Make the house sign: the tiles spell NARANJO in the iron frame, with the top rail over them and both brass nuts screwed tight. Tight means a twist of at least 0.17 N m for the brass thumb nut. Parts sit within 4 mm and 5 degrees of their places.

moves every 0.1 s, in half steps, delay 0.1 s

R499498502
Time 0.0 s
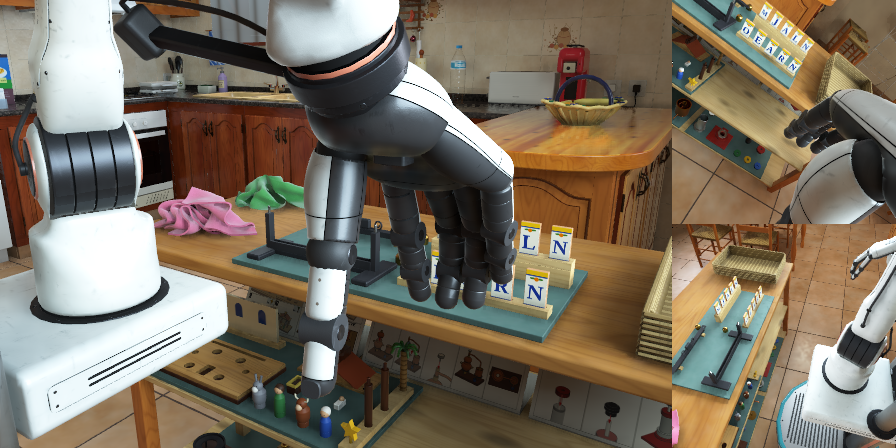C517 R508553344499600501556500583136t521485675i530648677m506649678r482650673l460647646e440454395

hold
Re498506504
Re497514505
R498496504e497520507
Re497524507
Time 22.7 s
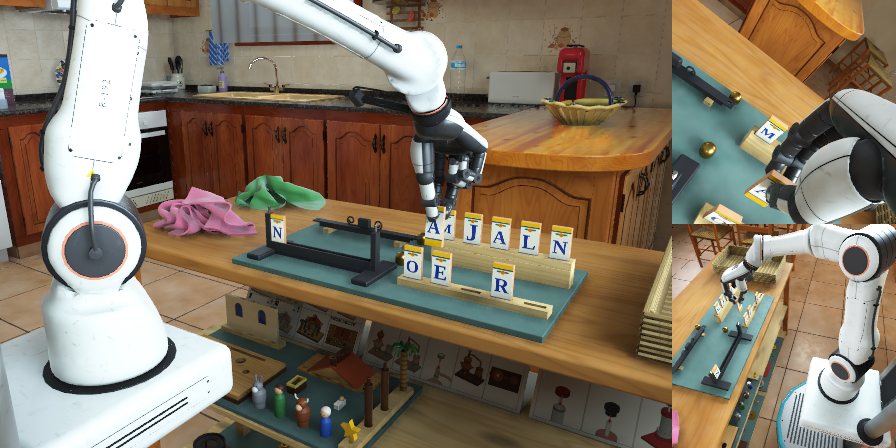C517 R542574498500600499556500583004t521554676i533580678m509579678r486560580l469559573e440474430

R409500563
R410498561
R411498559
R409498560
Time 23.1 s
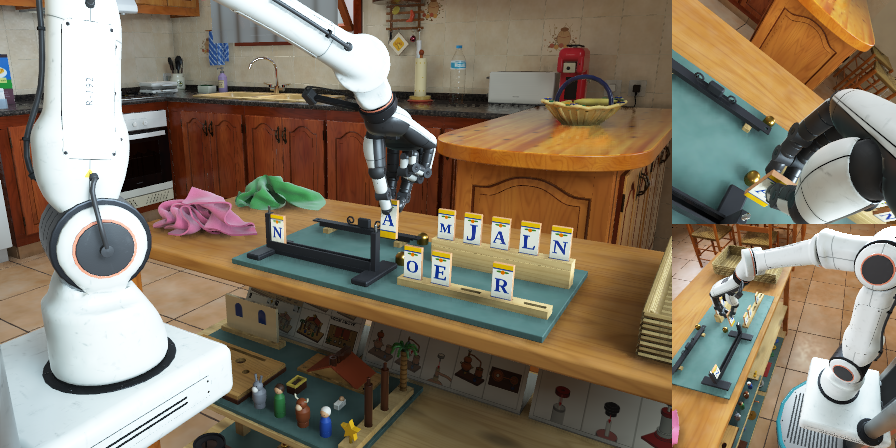C517 R523574512501600499556500583004t521554676i533580678m509579678r486560580l469559573e429472427

R410498561
R411498559
R411500559
R412500557
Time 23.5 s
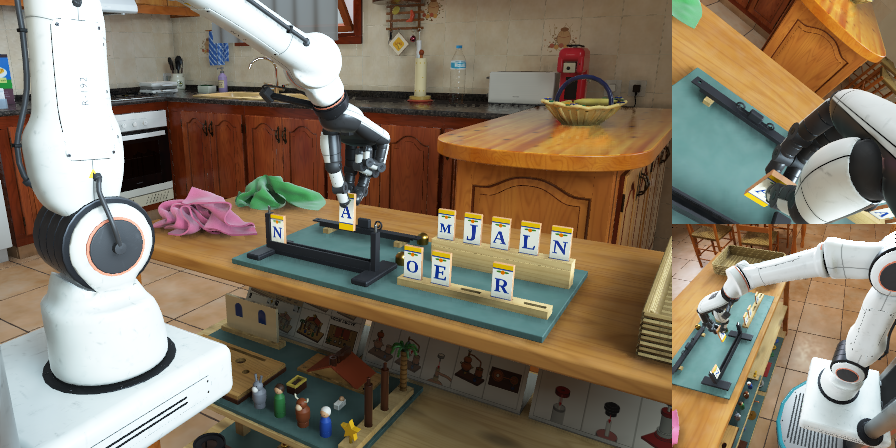C517 R503574525501600499556500583004t521554676i533580678m509579678r486560580l469559573e423472424

R413502551
R419510534503500504500
R433522510
R449528491
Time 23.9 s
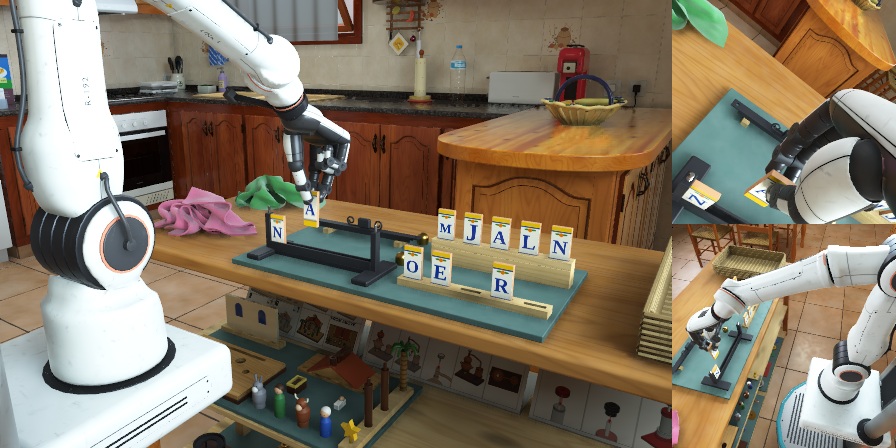C517 R485576534501600500556500583004t521554676i533580678m509579678r486560580l469559573e422472422

R461528479
R476520481
R489508490
hold
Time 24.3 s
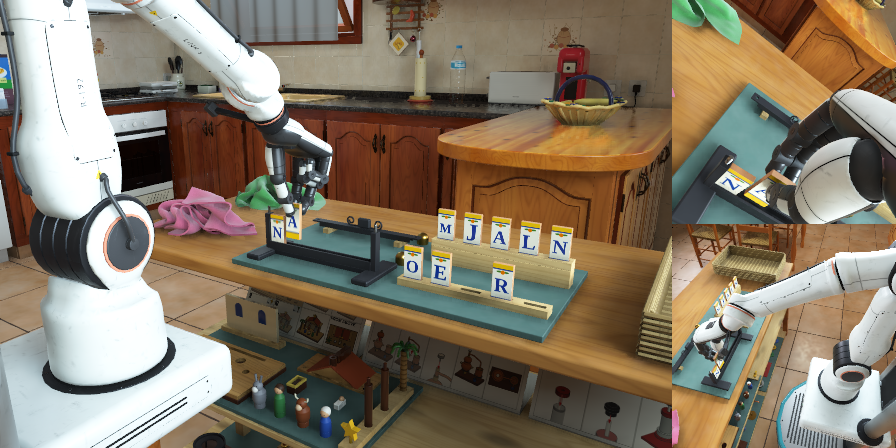C517 R478581531500600500556499583004t521554676i533580678m509579678r486560580l469559573e420472418

Rt500508498i499495498
hold
hold
hold
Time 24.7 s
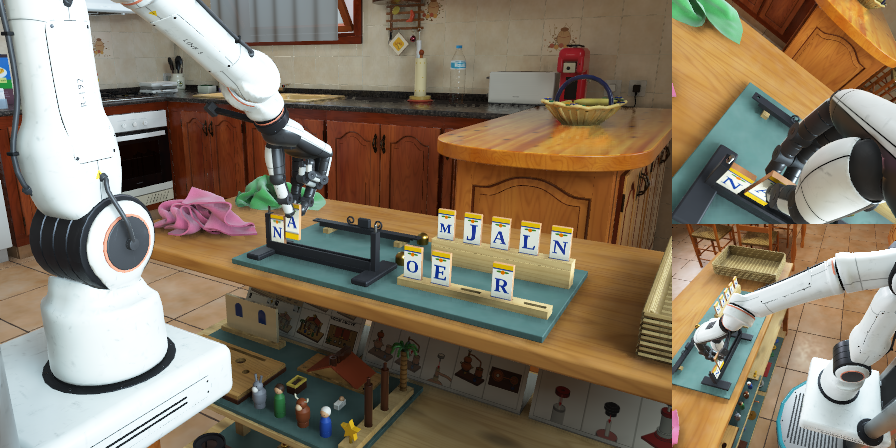C517 R478581531500600500556500583004t521554676i533579678m509579678r486560580l469559573e420472418

R502500496
hold
hold
hold
R499508497503500495500
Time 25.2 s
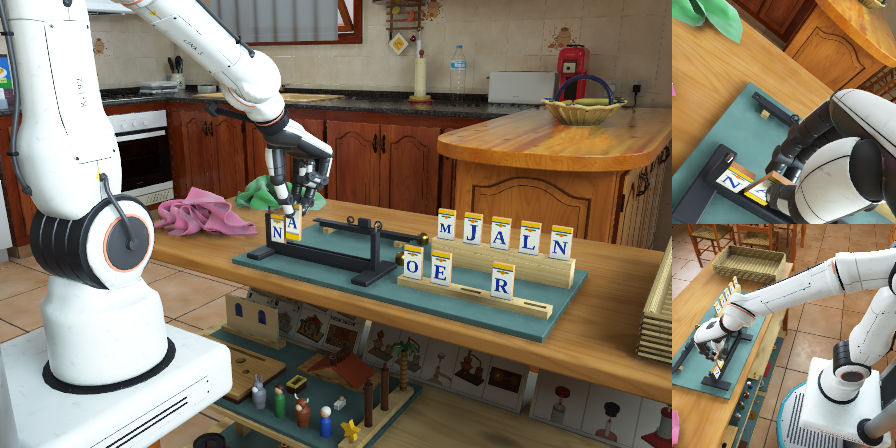C517 R478581531500600500556500583004t521554676i533579678m509579678r486560580l469559573e419472418

R496516498506500492500
R495520497
R496520498
R497520501
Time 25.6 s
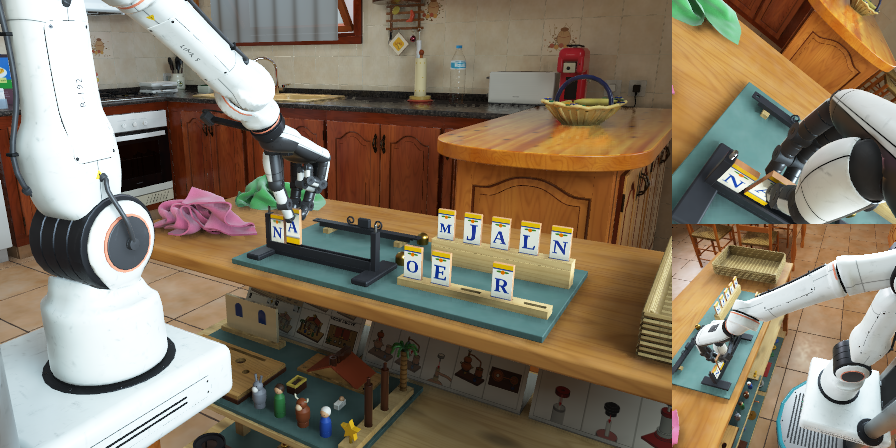C517 R478584531503600503556496583004t521554676i533579678m509579678r486561580l469559573e419472417

R496516503
R495510502
R495506502
hold
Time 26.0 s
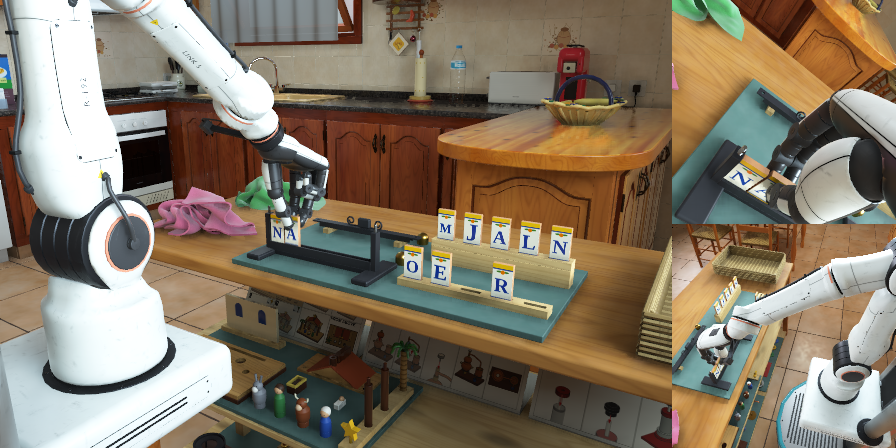C517 R477588531503600503556496583004t521554676i533579678m509579678r486561580l469559573e421472420

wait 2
R501500498t500504499i500498500m500498499
Rt499500500i500499500m500499500
Rt500499500i500501500m500501500
Rt500499500i500502500m500502500
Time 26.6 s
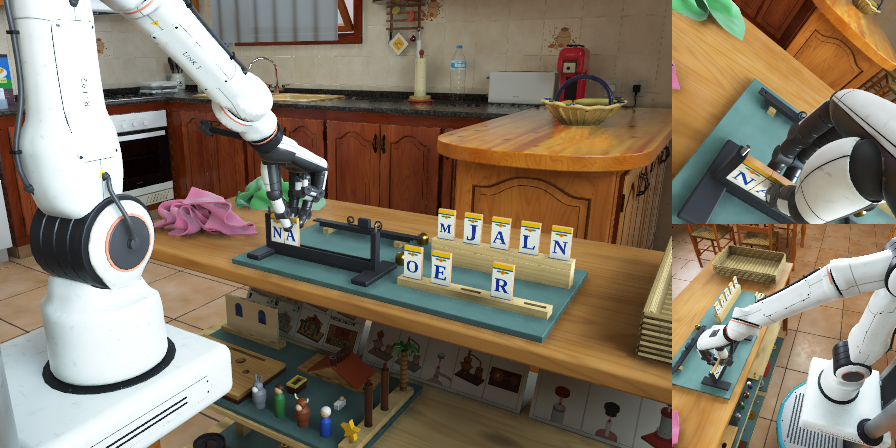C517 R476588532503600503556496583005t521553677i534579678m509580678r486561580l469559573e421472420

Rt500498500i500503500m500503500
Rt500497500i500503500m500503500
Rt500493500i500507500m500507500r500499502l501498503
Rt501494500r500497509l500498504
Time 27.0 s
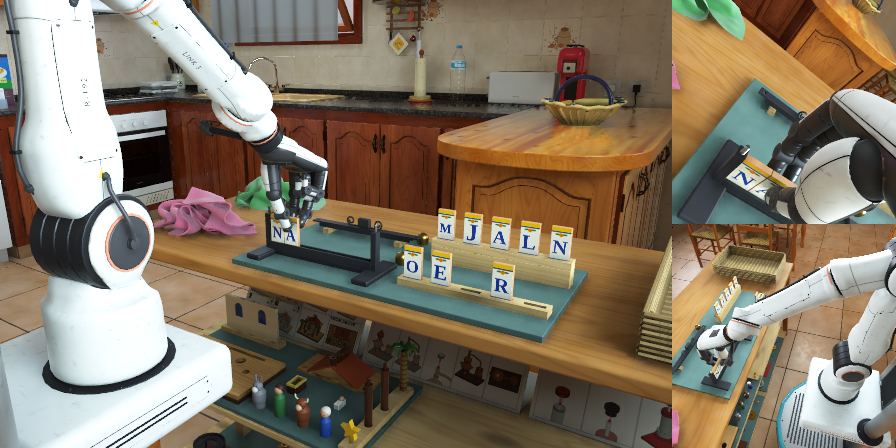C517 R476588532503600503556496583011t521551677i534582678m509583678r486561580l469559573e421472420

Rl501497508
Rr500499504
Rt500499500r500500503l500500504
Rr500500503l500500503
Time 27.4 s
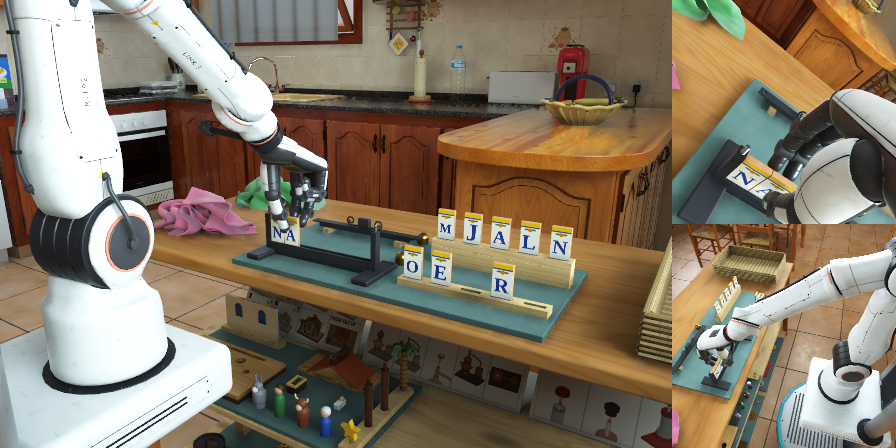C517 R476588532503600503556496583022t521545677i534588678m509589678r486558588l470556580e421472420

hold
R501500498r500500503l501500502
R501488498l501500502
R501464498499500502500r500500502
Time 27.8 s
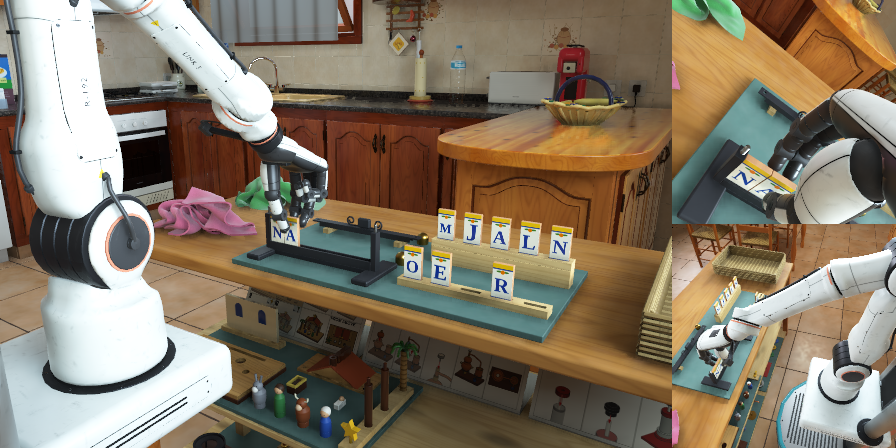C517 R476588532503600503556496583023t521544677i534588678m509589678r486557592l469556583e421472420

R510438494498500504500
R528422483496500505500
R550434466496500505500
R574460449
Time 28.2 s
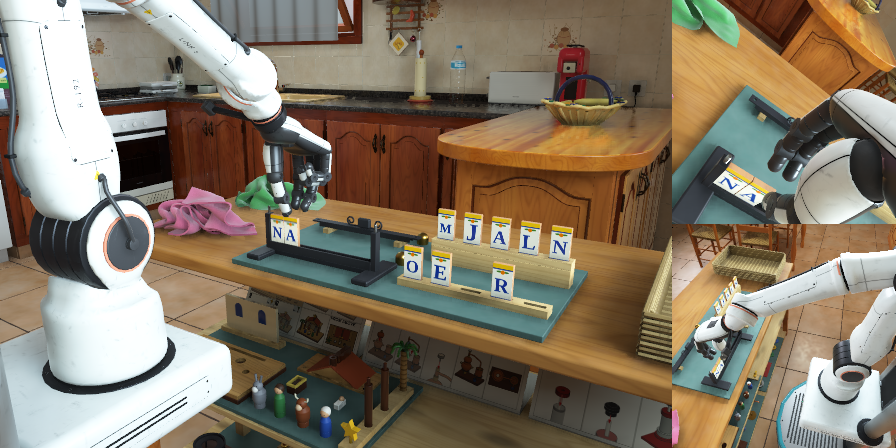C517 R479577530502600501556498583023t521544677i534588678m509589678r486557594l470556585e418472415

R590486439
R592498438
R592500438498500499500
R593502436
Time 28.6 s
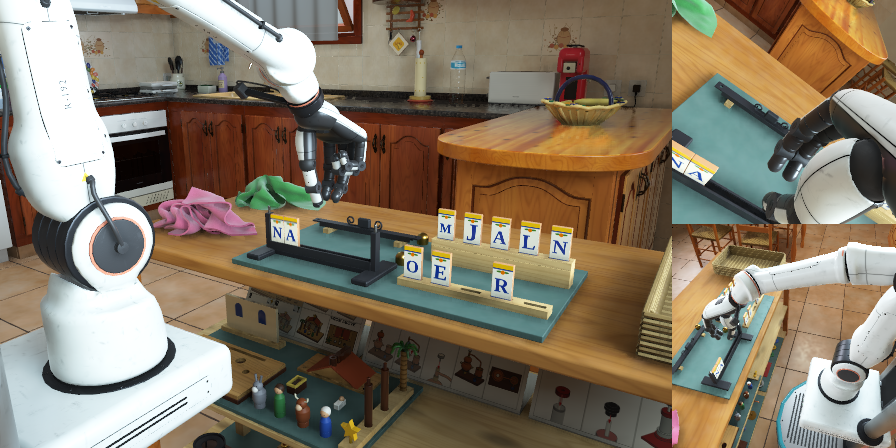C517 R496572518500600501556499583023t521544677i534588678m509589678r486557594l470556585e416472416

R592500438
R593502436
R593500436
R591502436
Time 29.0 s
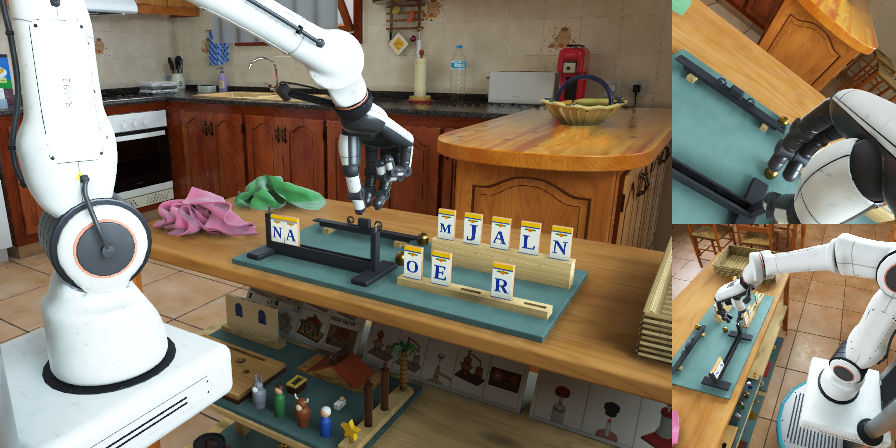C517 R516572505499600501556500583023t521544677i534588678m509589678r486557594l470556585e421472422

R591500436
R591500437
R592500438
R591502440
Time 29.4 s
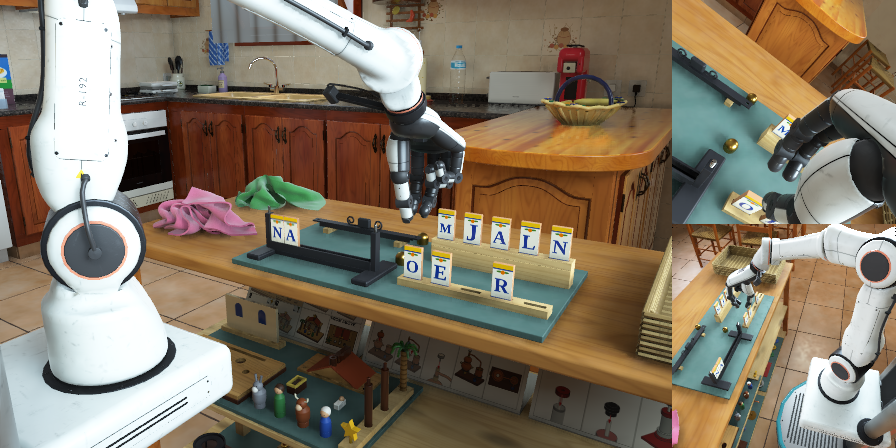C517 R536573491499600501556500583023t521544677i534588678m509589678r486557594l470556585e431472426

R591502437
R588502438
R587510440
R583528443
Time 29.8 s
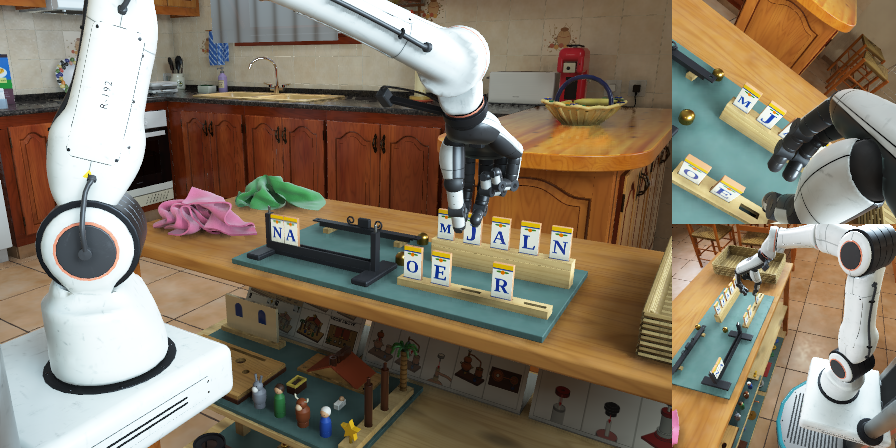C517 R556573478499600501556500583023t521544677i534588678m509589678r486557594l470556585e446475427

R560548458
R527564482
R504564497
R497556501
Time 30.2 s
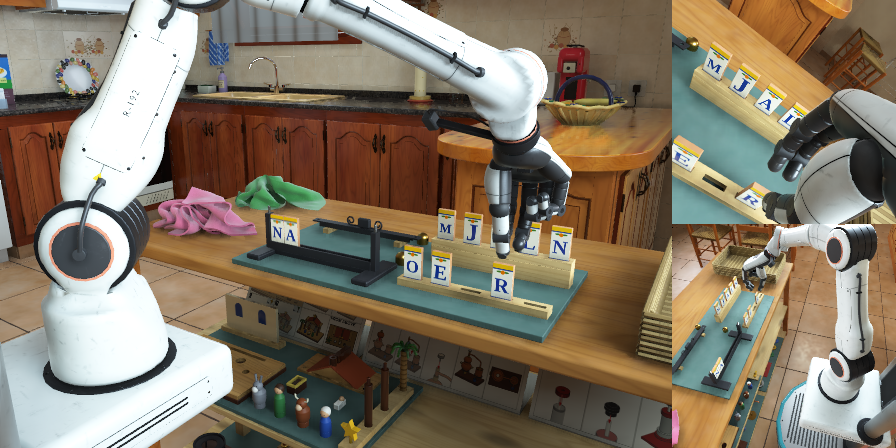C517 R570585469499600501556500583023t521544677i534588678m509589678r486557594l470556585e461481427

R497534501
hold
hold
hold
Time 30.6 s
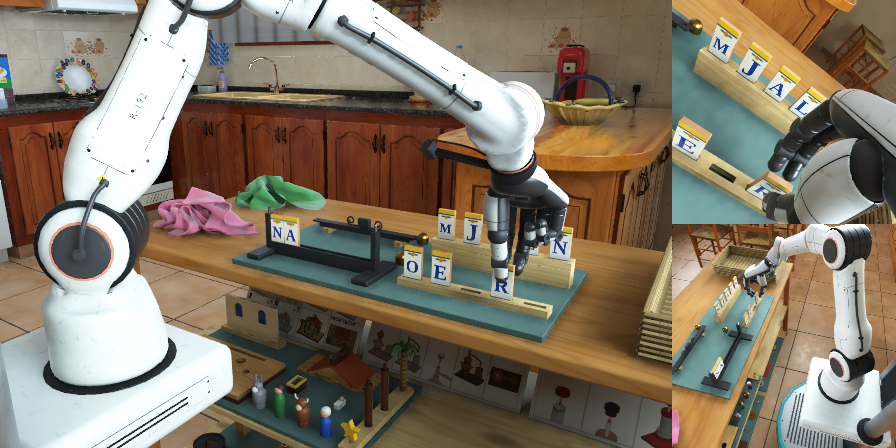C517 R570591469499600500556500583023t521544677i534588678m509589678r486557594l470556585e463482427

hold
hold
R497498501
R495498502
hold
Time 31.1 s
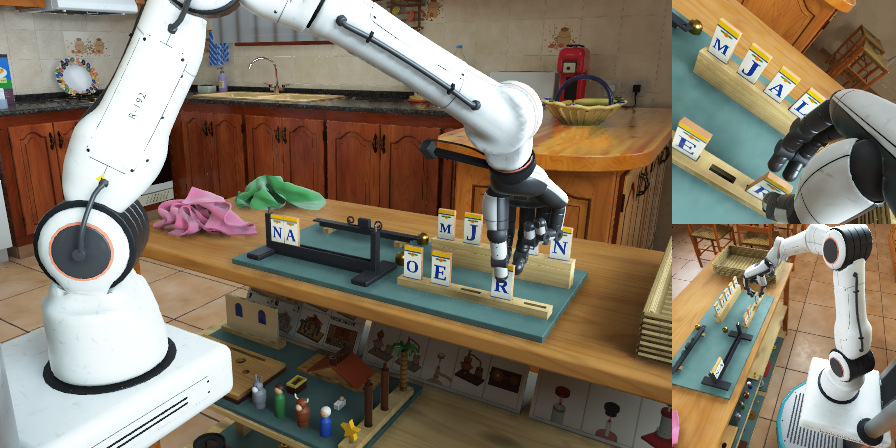C517 R569591469500600500556500583023t521544677i534588678m509589678r486557594l470556585e462482427

hold
hold
Rt500505500i500495500m500495500
hold
Rt500505500i500495500m500494500
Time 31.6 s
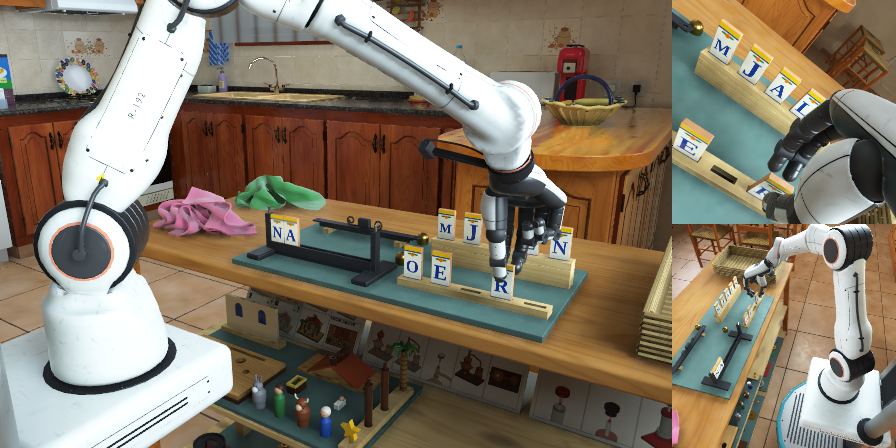C517 R569591469500600500556500583021t521545677i534587678m509587678r486557594l470556585e462481427

Rt500505500i500495500m500494500
Rt500505500i500495500m500494500
Rt500505500i500495500m500494500
Rt500500499i500494500m500499500
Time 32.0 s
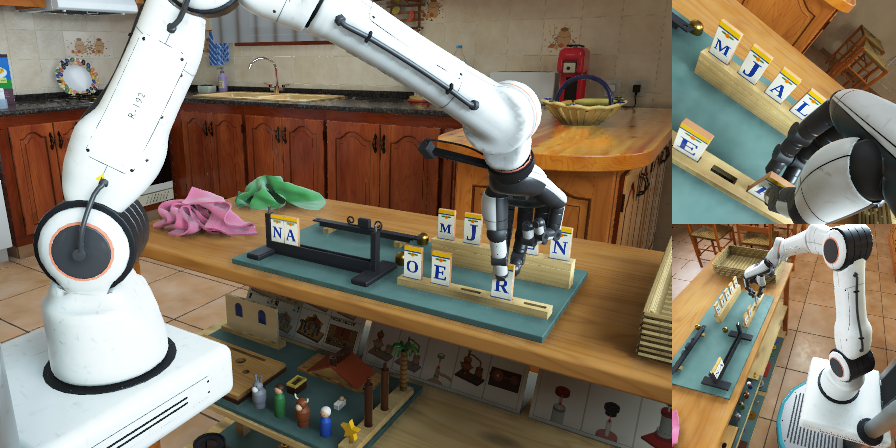C517 R569591469500600500556500583006t521552677i534579678m509579679r486557594l470556585e462481427

Rt500504499i500499500m499498499
Rt501508498i499498499m499497498r500500498l500500498
Rt501513496i499498498m499495497r500500496l501500496
R498486499i499496498r500500496
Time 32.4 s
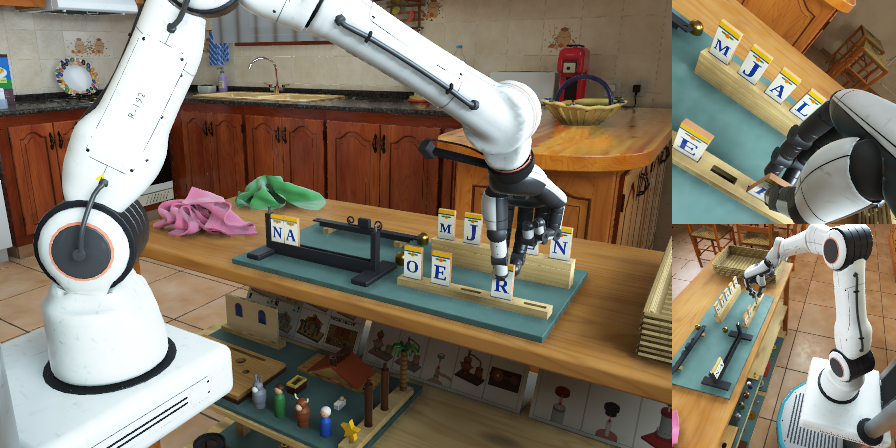C517 R569591469500600500556500583004t521553677i534578679m509578678r486557592l470556584e462481427

R498466499i499494498m500494498r500500496l501501496
R503444508r500500496l501501496
R510434525r500501496
R500436547t501511497r500501496l500501497
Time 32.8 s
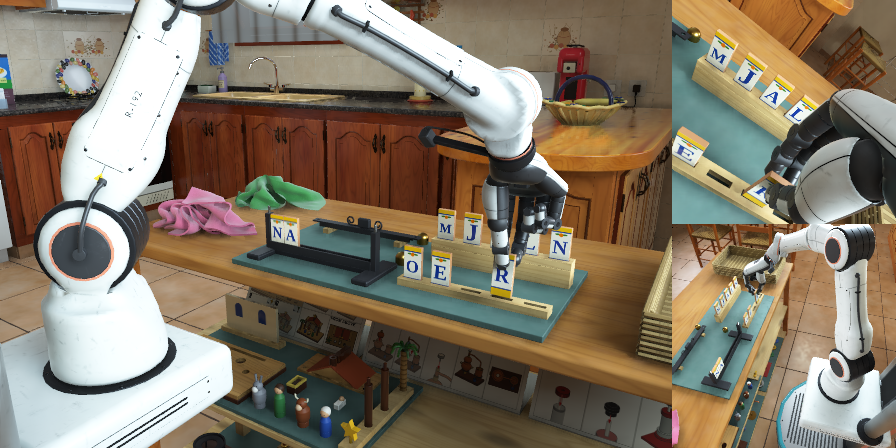C517 R569585470500600500556500583004t521553676i534578678m509578678r486557587l470557579e460480427

R473452565r499501496l500500497
R443470572r499501496l500501497
R419486570r499501497l500501497
R409496564
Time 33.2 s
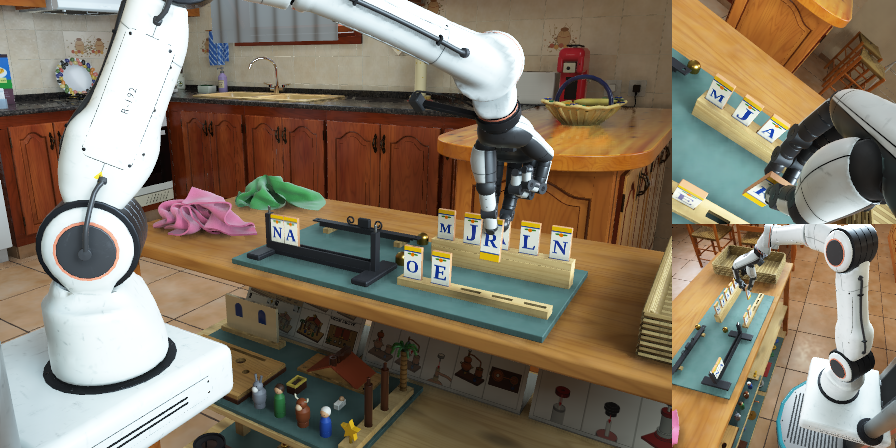C517 R565575482500600500556500583004t521553677i534578678m509578678r486558582l470558575e454478430

R406498561r500502498l500501498
R408498562
R405498563
R406498561
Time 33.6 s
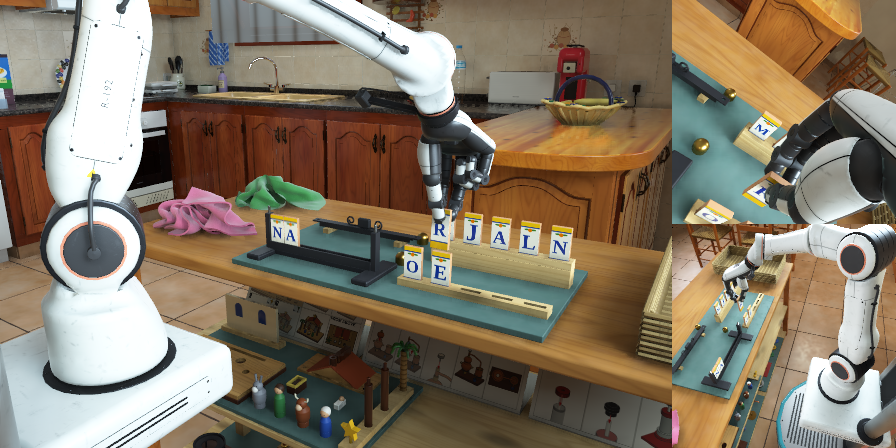C517 R545574497501600500557500582004t521553677i534578678m509578678r486560580l469559572e440474430

R408498562
R409500563
R407500564
R405498563
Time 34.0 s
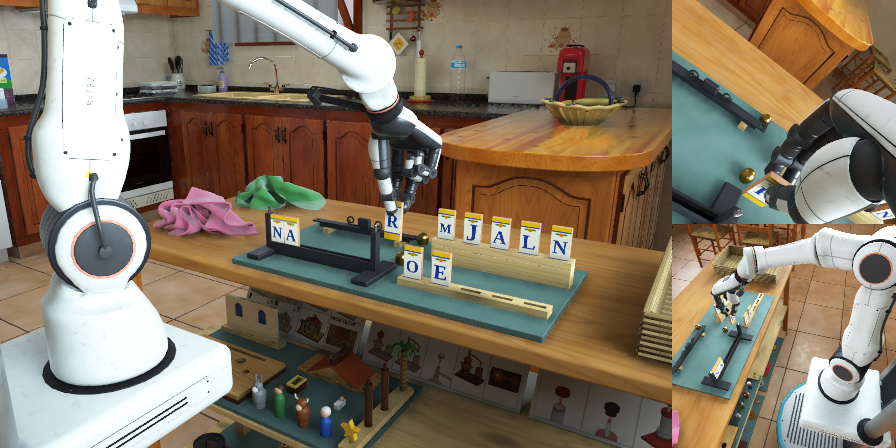C517 R525574510501600500556500583004t521553677i534578678m509578679r486560580l469559572e429472427

R408498562
R409500560
R409502554
R416508539
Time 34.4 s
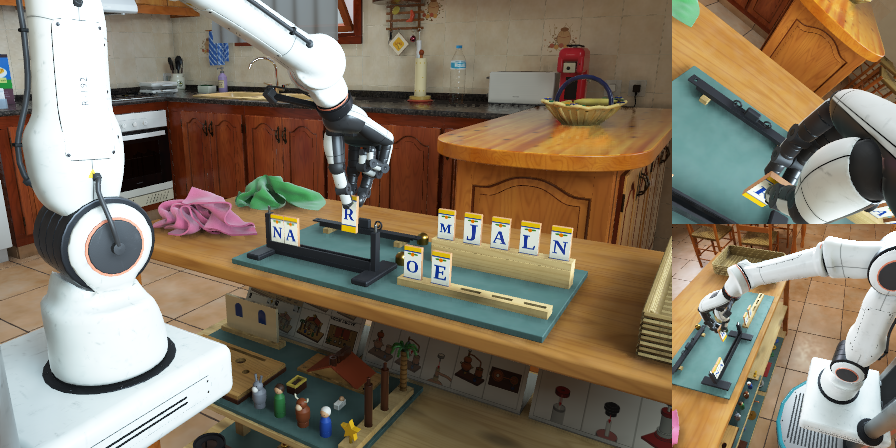C517 R505574524501600499556500583004t521553677i534578678m509578679r486560580l469559572e423472424

R428518516
R445524493
R457526479
R474520481
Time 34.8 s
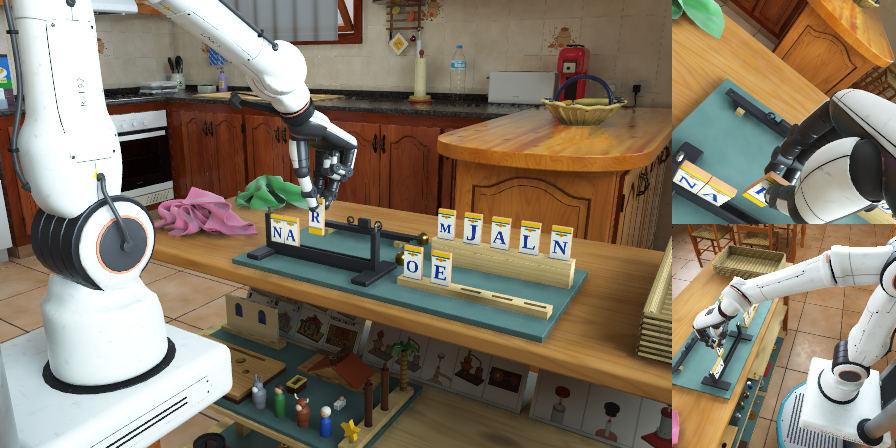C517 R489578529501600500556500583004t522553677i534578678m509578679r486560580l469559572e420472420

R487510489
hold
hold
hold
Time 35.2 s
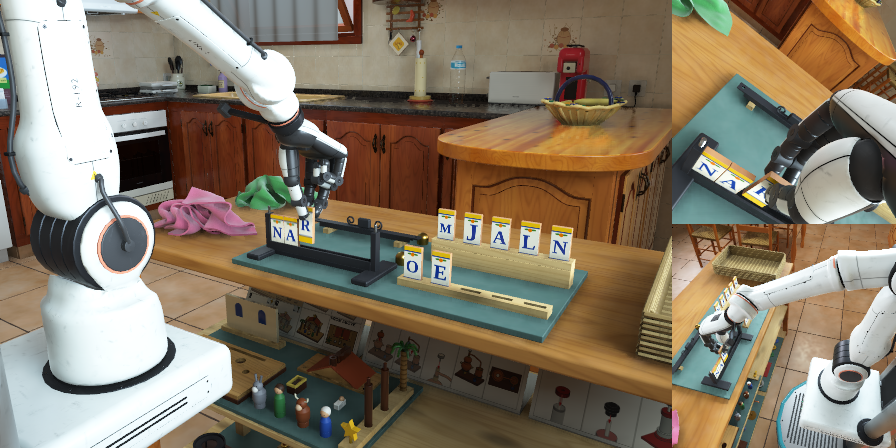C517 R485581526501600500556499583004t522553677i534578678m509578679r486560580l469559572e419472417

hold
hold
R503500499
hold
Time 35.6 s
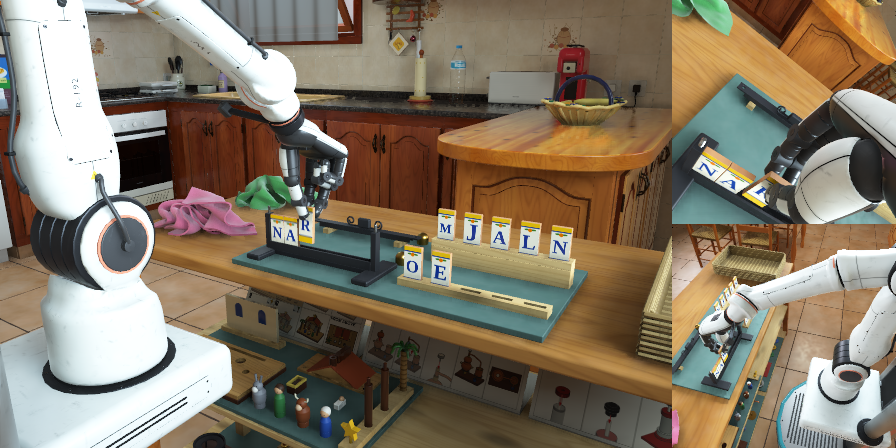C517 R485581526500600500556500583004t522553677i534578678m509578679r486560580l469559572e419472418

R501498498
hold
hold
R497508496506498496500
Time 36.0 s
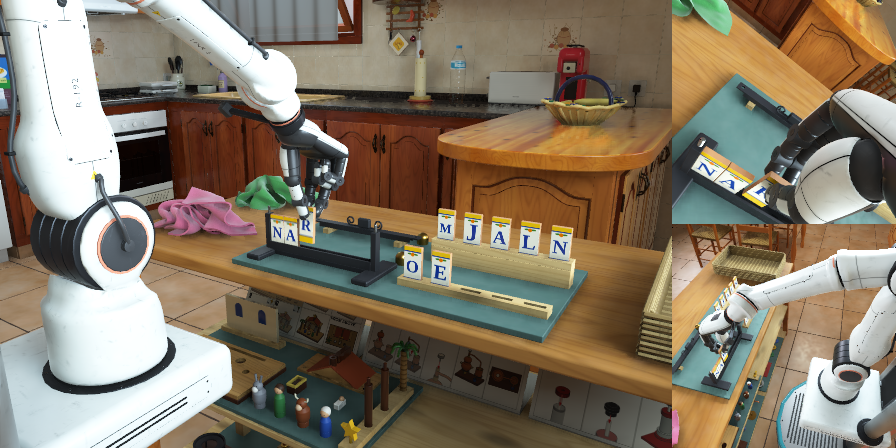C517 R486581526500600500556500583004t522553677i534578678m509578679r486560580l469559572e419472418

R494516495510496494500
R494520495507496495500
R496520498
R499518502
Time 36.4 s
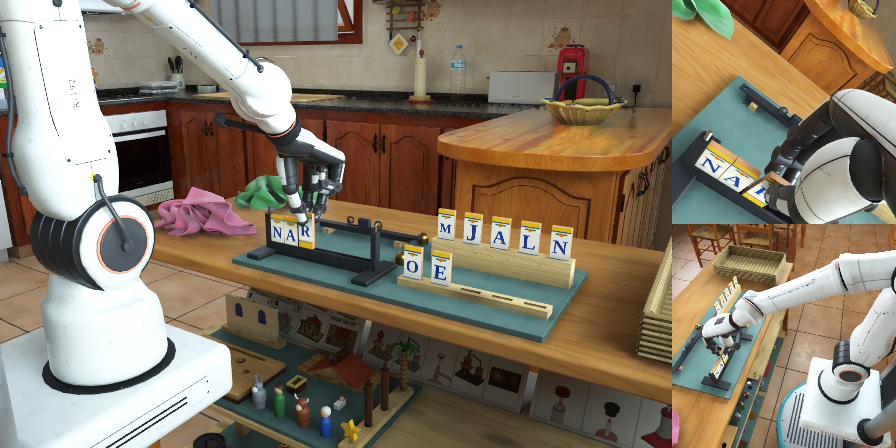C517 R485584526504600505554494584004t522553677i534578678m509578679r486560580l469559572e418472416

R496516503
R495510502
R495508502
hold
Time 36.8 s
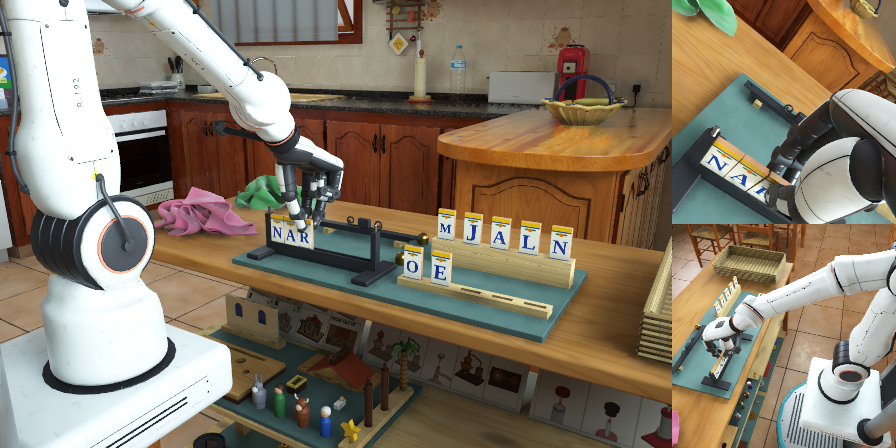C517 R484587526504600505554494584004t522553677i534578678m509578678r486560580l469559572e419472418

R498500499
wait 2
Rt500508498i499495498m500496498
Rt500503499i500498499m500499499
R500500500t500499500i500501500m500501500
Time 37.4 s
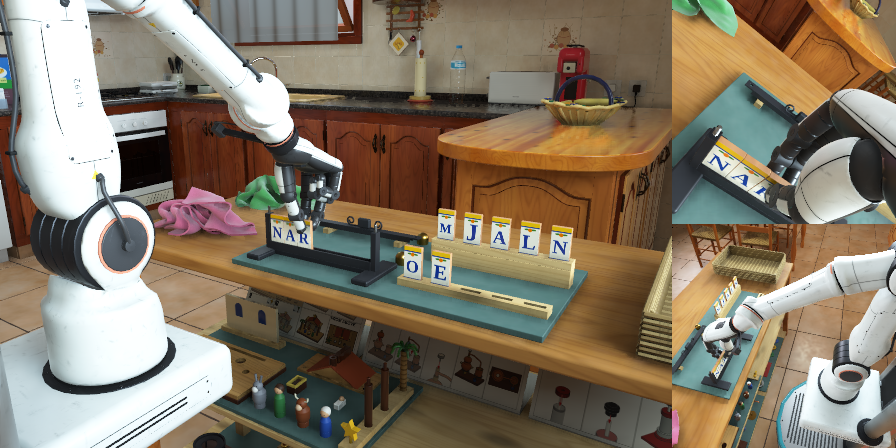C517 R484588527504600505554494584004t521553677i534578678m509578678r486560580l469559572e419472418

Rt500499500i500502500m500501500
Rt500498500i500502500m500502500
Rt500498500i500503500m500503500
Rt500495500i500506500m500507500r500499502l500499502
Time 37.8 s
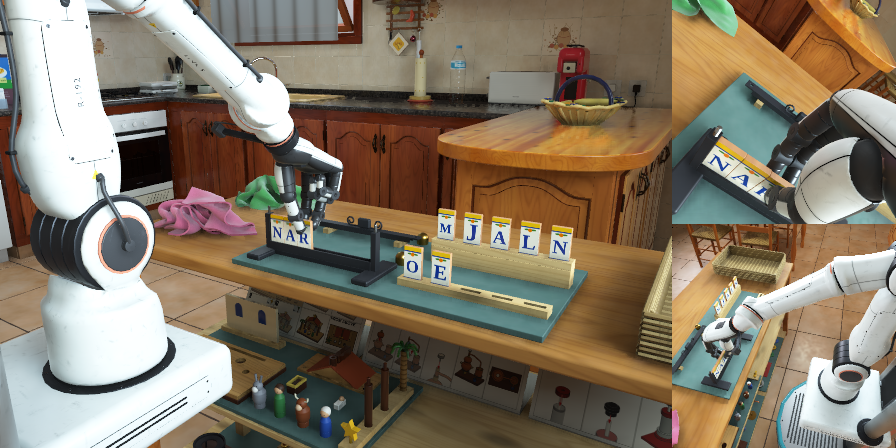C517 R484588527504600505554494584008t521551677i534580678m509580678r486560580l469559572e419472419

R501498498t500493500i500508500m500509500r500496504
Rt500495500r500498508l501497507
Rm500503500r500499506l501499504
Rr500500504l501498507
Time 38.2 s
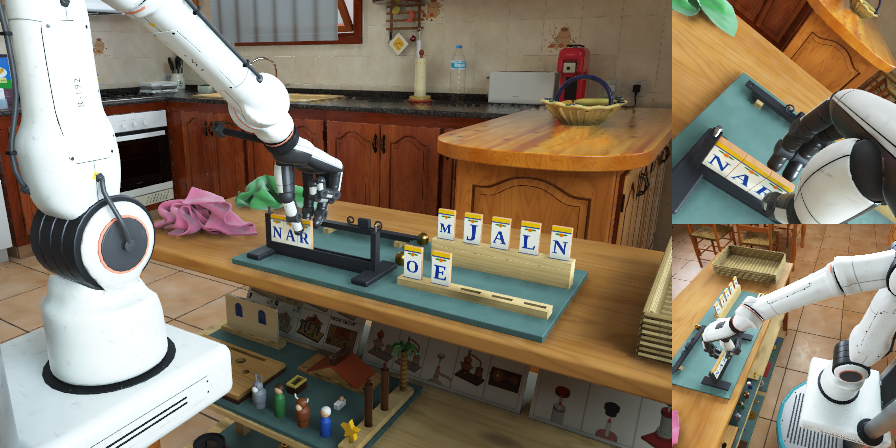C517 R484588527504600505554494584023t521544677i534588678m509589678r486557586l469557577e419472418

Rr500500503l501499506
Ri499500500r500500503
R501500498r500500503
R501496498r500500503
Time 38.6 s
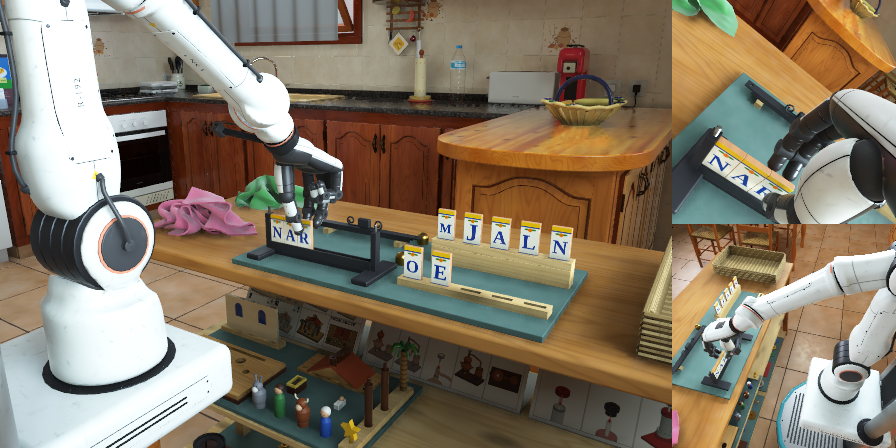C517 R484588527504600505554494584024t521544677i534589678m509589678r486557591l470555584e419472418

R501476498497502501500r500500503
R505450498496502505500
R527430495493502505500
R554426490493502505500
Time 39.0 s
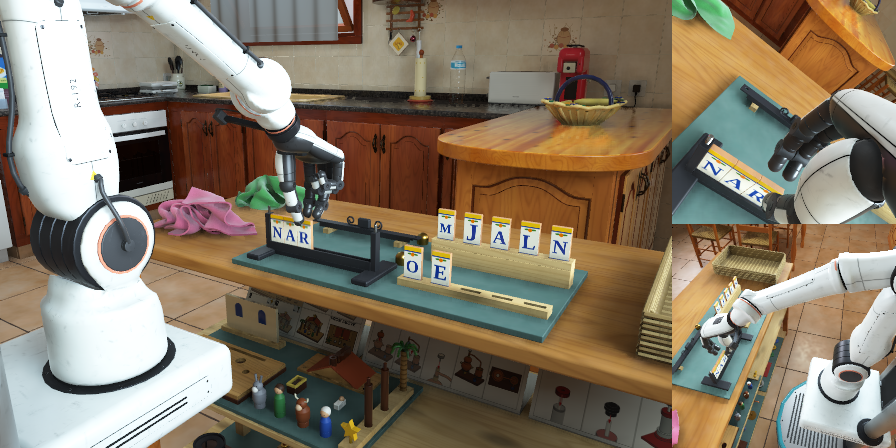C517 R485581526502600503555497583024t521544677i533589678m509589678r486557594l470556584e418472417

R581448484
R602476478
R609496477
R613498477
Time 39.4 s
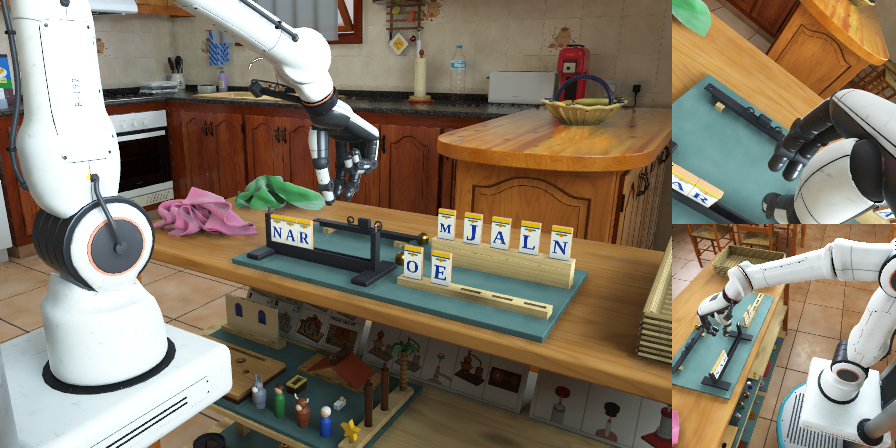C517 R503572523499600500556500583024t521544677i533589678m509589678r486557594l470556584e420472421

R612498475
R611498474
R611498474
R612498476
